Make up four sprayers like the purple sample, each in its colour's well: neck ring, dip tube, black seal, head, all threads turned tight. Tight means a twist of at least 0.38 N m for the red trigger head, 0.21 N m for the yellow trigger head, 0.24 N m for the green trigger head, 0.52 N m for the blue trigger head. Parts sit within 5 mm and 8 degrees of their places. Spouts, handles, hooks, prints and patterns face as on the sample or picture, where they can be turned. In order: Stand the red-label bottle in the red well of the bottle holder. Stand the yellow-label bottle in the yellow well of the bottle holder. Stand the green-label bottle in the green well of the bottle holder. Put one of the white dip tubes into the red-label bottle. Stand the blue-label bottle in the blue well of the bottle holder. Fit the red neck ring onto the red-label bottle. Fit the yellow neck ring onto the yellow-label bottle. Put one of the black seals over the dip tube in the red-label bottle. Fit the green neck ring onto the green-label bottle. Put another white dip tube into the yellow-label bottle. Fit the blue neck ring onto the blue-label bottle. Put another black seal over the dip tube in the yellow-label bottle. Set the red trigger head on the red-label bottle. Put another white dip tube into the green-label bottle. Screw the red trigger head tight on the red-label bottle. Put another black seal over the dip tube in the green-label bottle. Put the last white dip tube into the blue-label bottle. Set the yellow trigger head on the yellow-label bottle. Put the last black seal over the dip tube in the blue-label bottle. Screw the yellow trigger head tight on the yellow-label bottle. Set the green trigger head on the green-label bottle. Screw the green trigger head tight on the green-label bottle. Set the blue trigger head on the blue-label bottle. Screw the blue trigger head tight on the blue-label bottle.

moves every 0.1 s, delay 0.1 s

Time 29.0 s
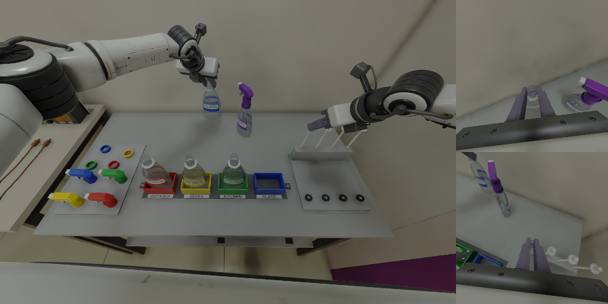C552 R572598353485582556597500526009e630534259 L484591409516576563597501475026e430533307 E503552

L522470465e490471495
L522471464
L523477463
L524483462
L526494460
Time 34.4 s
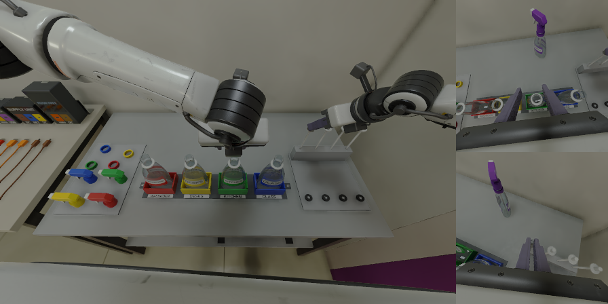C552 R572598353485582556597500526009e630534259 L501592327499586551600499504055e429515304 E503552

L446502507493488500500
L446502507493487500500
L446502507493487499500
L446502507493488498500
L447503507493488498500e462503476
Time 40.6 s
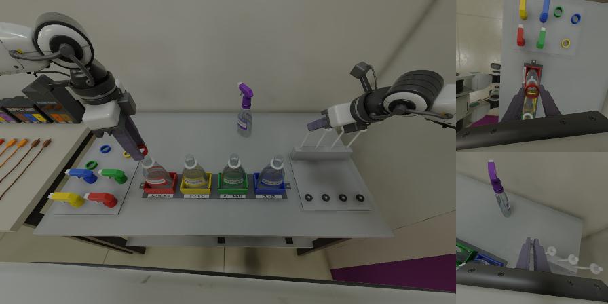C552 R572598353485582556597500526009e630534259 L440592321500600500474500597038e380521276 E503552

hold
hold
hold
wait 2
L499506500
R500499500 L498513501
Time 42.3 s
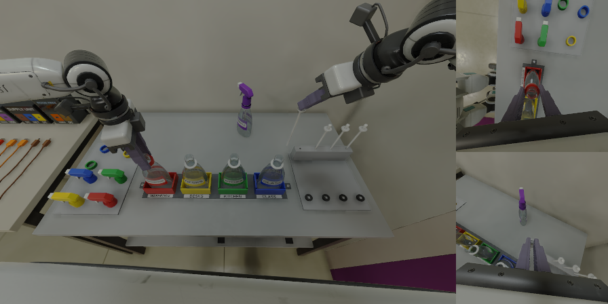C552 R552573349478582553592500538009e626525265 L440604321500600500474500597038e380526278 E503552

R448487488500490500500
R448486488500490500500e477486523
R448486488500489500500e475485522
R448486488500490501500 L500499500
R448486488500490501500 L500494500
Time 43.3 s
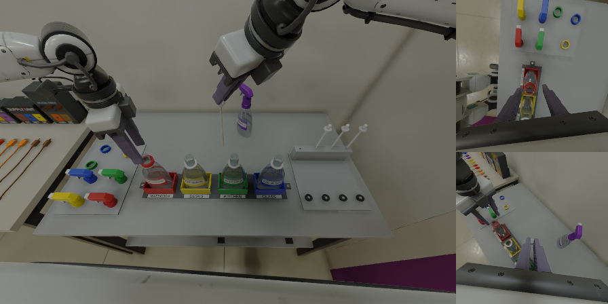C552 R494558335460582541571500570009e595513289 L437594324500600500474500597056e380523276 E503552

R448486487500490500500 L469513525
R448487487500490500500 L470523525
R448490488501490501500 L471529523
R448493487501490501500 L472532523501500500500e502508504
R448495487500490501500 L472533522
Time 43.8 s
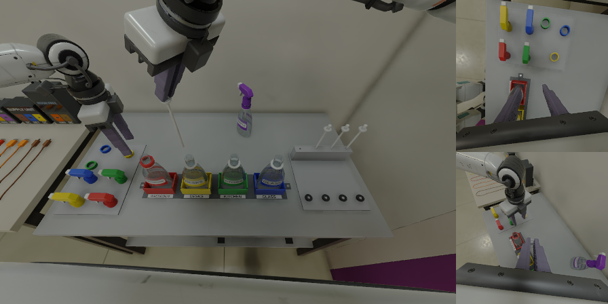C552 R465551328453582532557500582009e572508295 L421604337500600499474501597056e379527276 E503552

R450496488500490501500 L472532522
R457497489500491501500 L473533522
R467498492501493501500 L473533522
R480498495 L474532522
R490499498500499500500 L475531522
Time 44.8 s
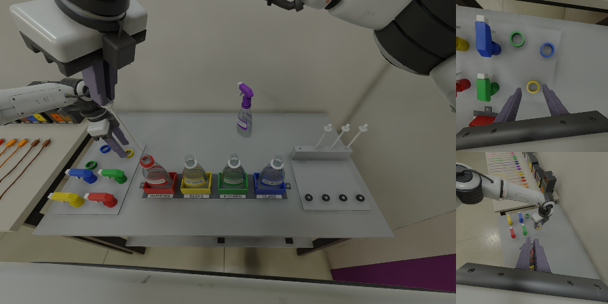C552 R440549321448582524542500591009e548509295 L396634357500600500474500597056e388541286 E503552

hold
hold
hold
hold
R500507501 L501506501
R500515501 L501513502
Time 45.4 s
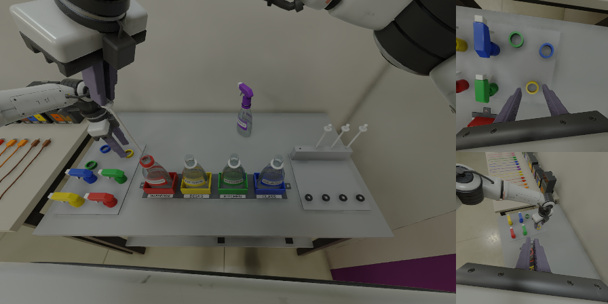C552 R440549321448582524542500591009e548509295 L396634357500600501474499597056e388541286 E503552

R500523501 L501516501
R501529500 L501514500
R501534500 L500510500
R500538500 L500505500500500500478
R500539500 L500502500
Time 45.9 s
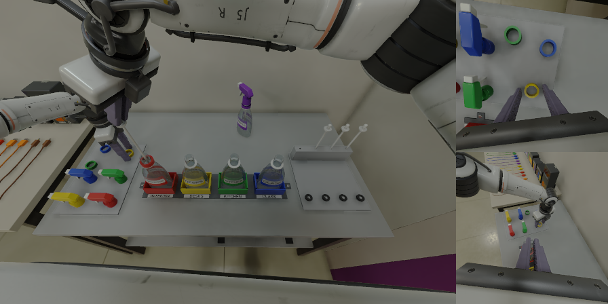C552 R440565322448582524542500591009e550515297 L396641357500600500474500597056e390545288 E503552

R500539500
R501537500
R500534500
R500530500
R500526499
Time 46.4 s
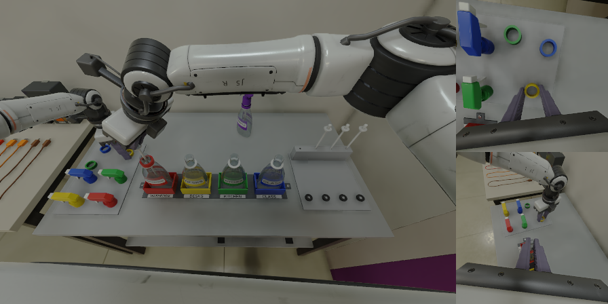C552 R440585322448582524542500591009e550525299 L396641357500600500474500597038e391545288 E503552

R500521499
R500515500
R501509501
R500504501500500499521
R500502500
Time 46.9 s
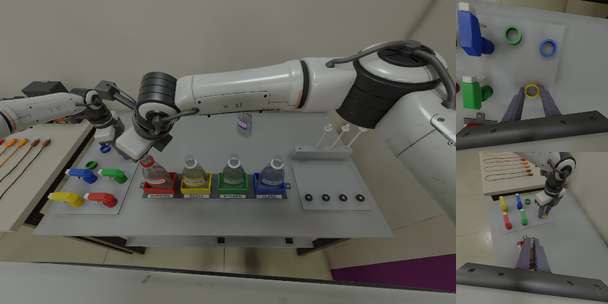C552 R440594322448582524542500591009e550530300 L396641357500600500474500597038e391545288 E503552

R500501499500500500500
hold
hold
hold
hold
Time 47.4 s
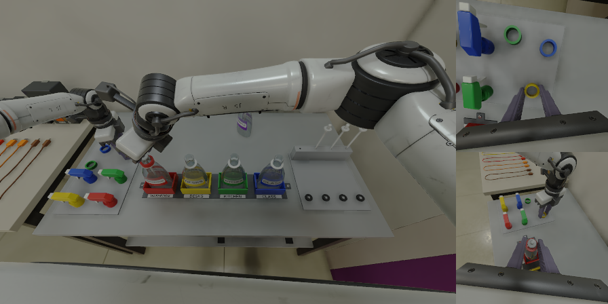C552 R440594321448582524542500591030e550530300 L396641357500600500474500597038e391545288 E503552

hold
hold
hold
hold
hold
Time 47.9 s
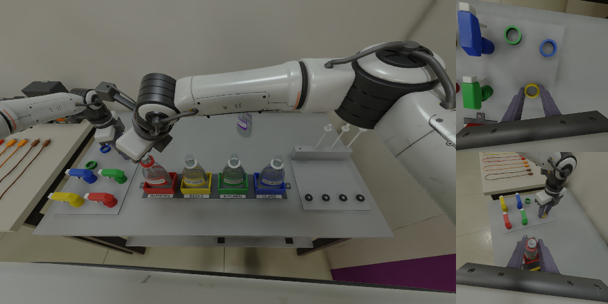C552 R440594321448582524542500591030e550530300 L396641357500600500474500597038e391545288 E503552

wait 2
R500493500 L500493500
R502485500 L502484499
R510480499500502500500 L509473495
R521479498500503500500 L518465491
R535487497500505499500e530483500 L529463487e490477492
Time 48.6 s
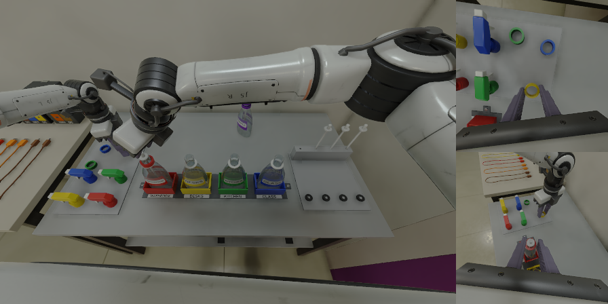C552 R443588321448582525544500590030e552527299 L399633356500600501474499597038e388541286 E503552

R546498496499507499512 L537466483e493477493
R550504495499508499500 L539468482e495481494
R551505495499508499500 L538468482e497485496
R551504496500508499500 L538468481
R551504496500508499500 L540468482
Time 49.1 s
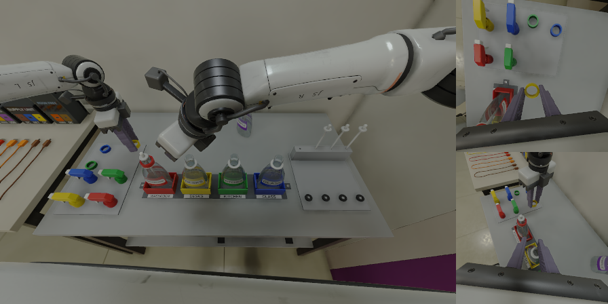C552 R469587319453583531556500583038e573521298 L419614347500600501474499597038e384531282 E503552

R552505495499508499500 L540468482
R552505495499507499500 L539468482
R551505495499507498500 L540471481
R551505495499508498500 L542476480
R551504495499508499500 L545484479
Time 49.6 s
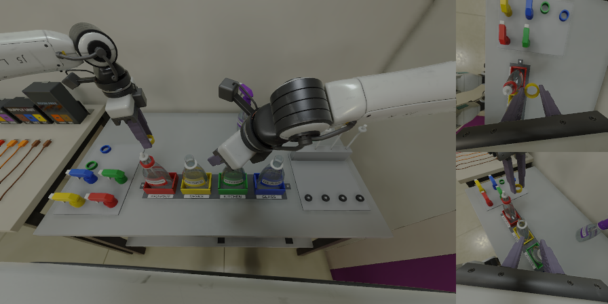C552 R498589316459583537567500574042e597522290 L441597336500600501474499597038e386523284 E503552

R552504495499508499500 L547491478e519489514
R552504496499508499500 L548494478e523489516
R551505496499508499500 L546496479e524491516
R550508495499508499500 L539497482
R548512495499507499500 L530497486
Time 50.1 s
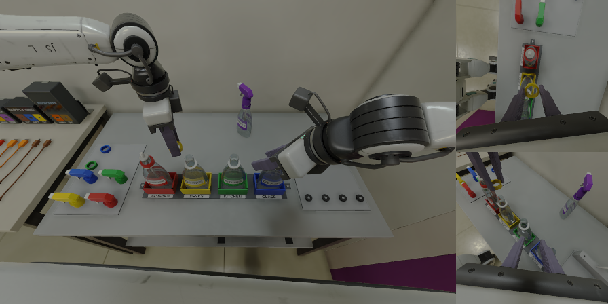C552 R526592314466584542578500563042e620524272 L466593324499600500474500597038e398518292 E503552

R544521496499507499500 L519498491
R539530496499506499500 L509499496
R535535496499506499500 L503500499
R534538497500506499500
R534539497500505499500
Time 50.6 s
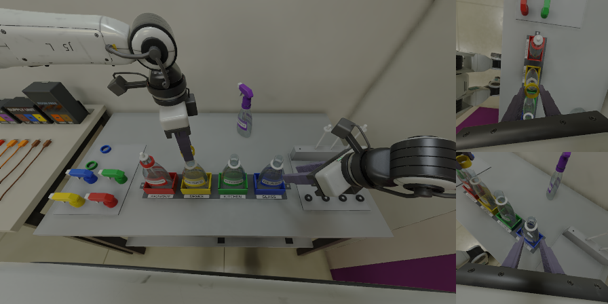C552 R549607311472585544585500553042e634533251 L474592321500600500474500597038e403516295 E503552

R533539497499505499500
R533538497499505499500
R531537497500505500500
R527532497500504500500
R521524497500503500500
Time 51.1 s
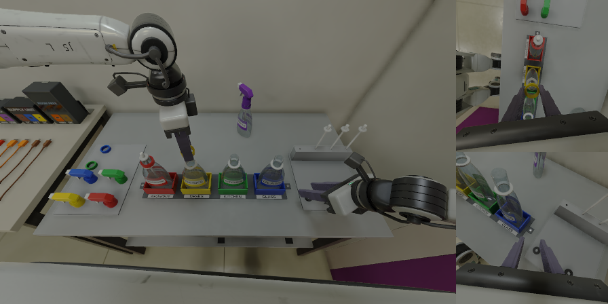C552 R567628309476586546589500545042e637539238 L473592321500600500474500597038e403516295 E503552

R513515498500502499500
R506507500
R502502500500501500500
hold
R500500500
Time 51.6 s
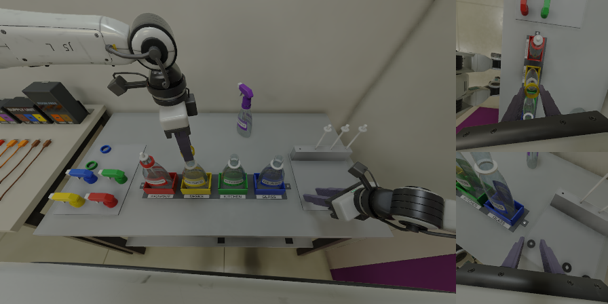C552 R572634309478586547591500542042e638540235 L473592321500600500474500597038e403516295 E503552

hold
hold
R500506500 L500506500
R500511500e498501509 L499513499
R500513500 L499517500
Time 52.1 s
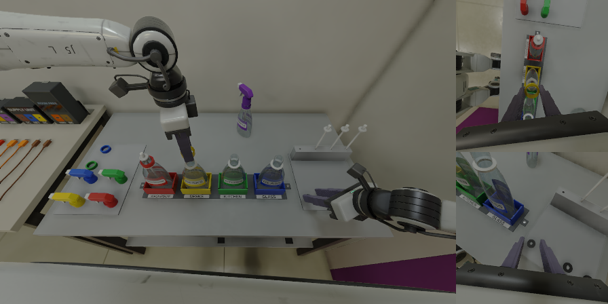C552 R572636309478586547591500542042e638541236 L473594321500600500474500597038e403517295 E503552

R499512500 L499517500
R500509499 L500516500
R500505500500500500478 L500515500
L500512500
L500509500
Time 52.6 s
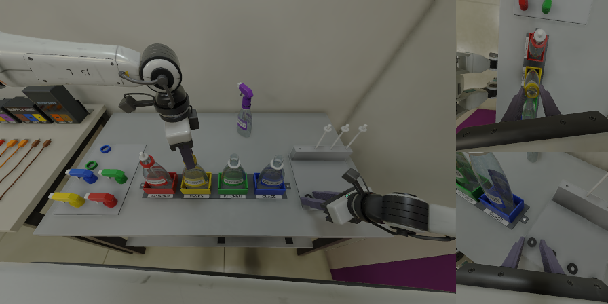C552 R572640309478586547591500542042e637542239 L473602321500600500474500597038e403521296 E503552

L500506500
L500503500500500500518
hold
hold
hold
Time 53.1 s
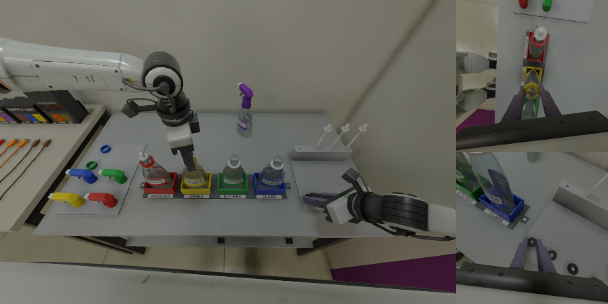C552 R572640309478586547591500542023e637542239 L473605321500600500474500597038e404522297 E503552

hold
hold
R500499500
R500493500
R498484501 L500499500
R491471501500498500500 L500493500
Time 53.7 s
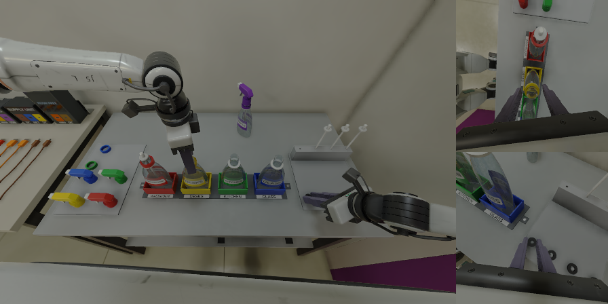C552 R572639309478586547591500542023e637541238 L473605321500600500474500597056e404522297 E503552

R483460502500497500500 L499485500
R475456502499496500500 L494474501500499500500
R468457503499495500500 L487468502500497500500e490484490
R465458504500495500500 L472475506500495500500e480488484
R465458504500495500500 L458486508500493500500e472497479
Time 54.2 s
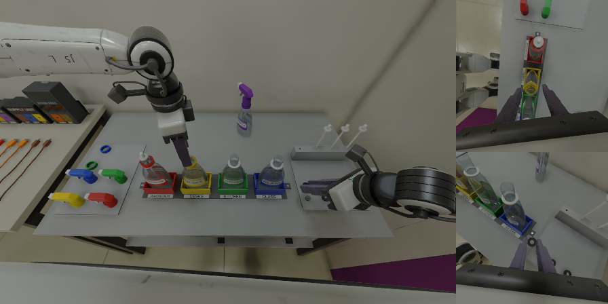C552 R561618310475586545588500548023e637537240 L470594322500600500472500596056e401518294 E503552

R464458503500495500500 L450492509500491500500
R464460503500494500500e488479532 L449493510500491500500
R460468505500493500500e481477539 L449494511500491501500
R455478506500493500500 L449497510500491501500
R450488505500493501500 L451505510499491500500
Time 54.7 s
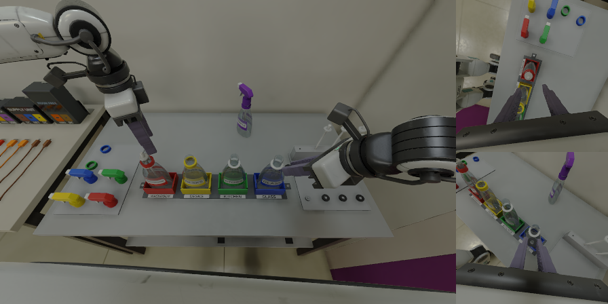C552 R541596312471586542582499557023e630527258 L444588327500600501457500590056e384518281 E503552

R446494505500492501500 L452512510500491500500
R445497506500491500500 L454520509500491501500
R445497506500491500500e457493539 L456526508500492501500e489509486
R445497505500492501500e457492533 L457528508500492501500
R445496505501492501500 L457527509500492500500
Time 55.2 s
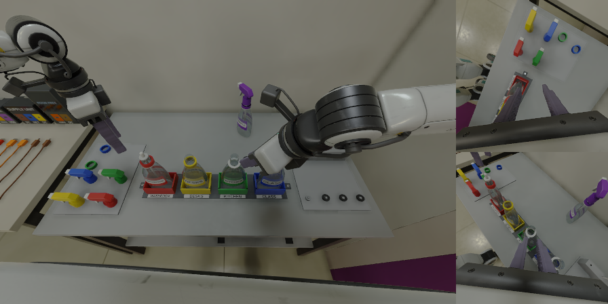C552 R511592315465586537572500569023e609522283 L418596332500600500442501582056e375524270 E503552

R445496505501491501500 L456527509500492500500
R446497505500491501500 L456527509501492501500
R446497506500492501500 L457527508501492501500
R446497506500492500500 L457527508501492500500
R446496505501491500500 L457528509500492500500
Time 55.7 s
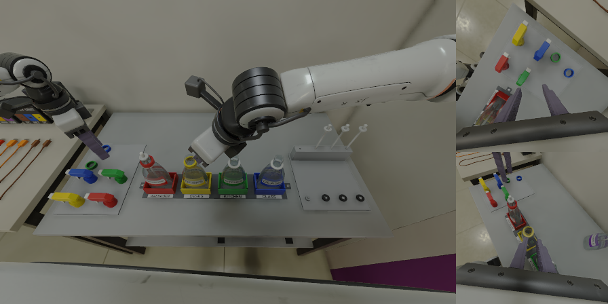C552 R481590318459586531561500579023e582521296 L394612336500600500430500572056e372530266 E503552

R446496505501491501500 L457528509500492501500
R447496505500492501500 L459528509501493501500
R448496505500492501500 L461528508501493501500
R456497505501493501500 L468526506501494500500
R466498504501495501500 L477522505500496500500
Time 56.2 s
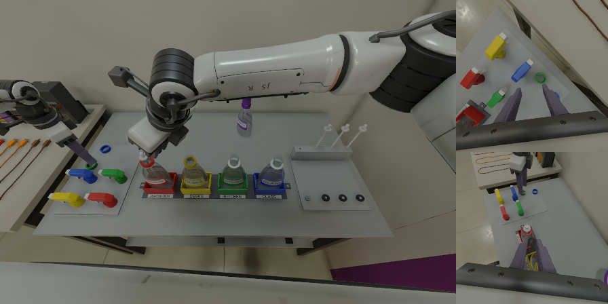C552 R451589320455586524547500588023e556524300 L370627341500600500421500561056e374536270 E503552

R480498503501497501500 L487513503500498501500e506505508
R491499502 L494506502501499501500e502501504
L497502501e501498502
R499500500 Le500499500
L500500500
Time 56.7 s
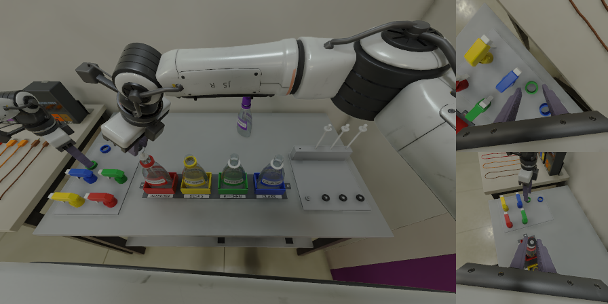C552 R440588322453586522542500591023e546525298 L363635342500600500418500557056e377540274 E503552

hold
hold
hold
R501504501 L501507500
R501509501 L502513501
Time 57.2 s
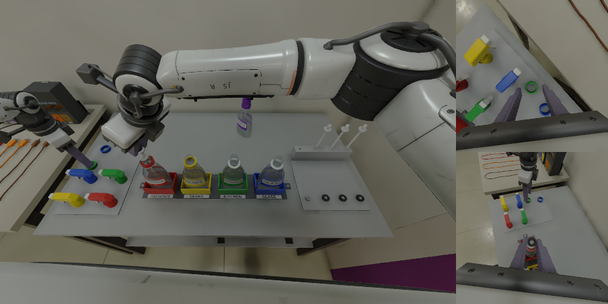C552 R440588322453586522542500591023e546525298 L363634342500600500418500557056e377539274 E503552

R500512501 L502515501
R500511500 L501514500
R500510500 L500509500
R500510500 L500505500500500500478
R500509500
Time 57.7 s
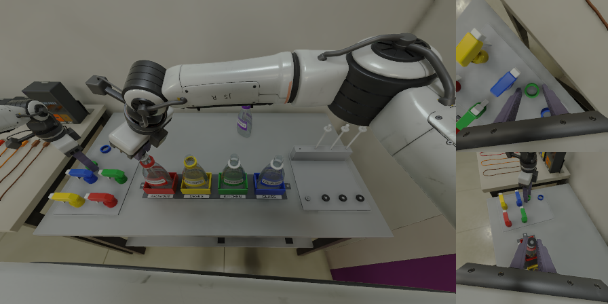C552 R440594322453586522542500591023e546528299 L364641343500600500418500557056e379543276 E503552

R500506500 L500501500
R500503500
R500502500500499500519
hold
R500501500
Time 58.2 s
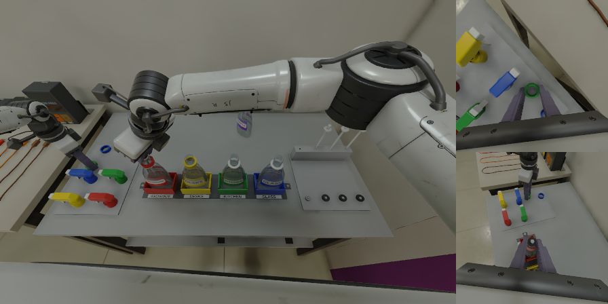C552 R440597322453586522542500591023e546530299 L364642343500600500418500557038e379543276 E503552

hold
hold
hold
hold
hold
R500492500 L500493500
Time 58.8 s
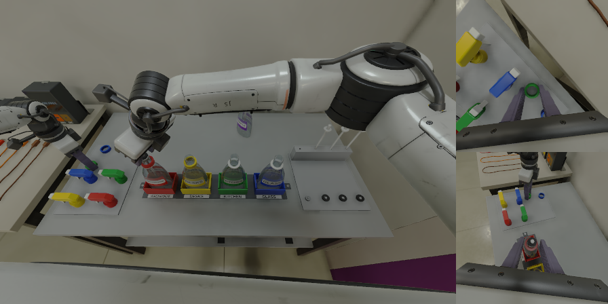C552 R440597322453586522542500591042e546530299 L364642343500600500418500557038e379543276 E503552

R501484501500501500500 L502485500
R511478503499503499500 L511474498500501500500
R523477505499505499500 L522467496500503500500
R537486508499507499500 L533466495499505500500
R549497511499509498488 L541470494499506500500
